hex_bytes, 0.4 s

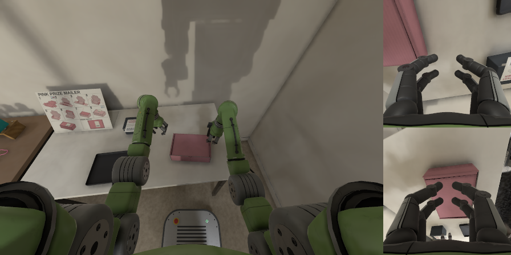R 115 637 416, -17 98 7, -17 5 -98, 17, tips 19 -15 147, 18 18 147, -18 17 147, -18 -16 147. L -206 653 483, 0 99 11, -99 -2 16, 35, tips 19 25 146, 18 -26 146, -18 -25 147, -18 25 147. Base. Head 0 52. Camera 796, 0 79 61, 100 0 0

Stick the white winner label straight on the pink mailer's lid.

86E6D07FD82C7F17A0E508008047F48007ED8008007E87F580080F7F4669C098B48753FB040B74800800800800800800800800800800800800800800800800800
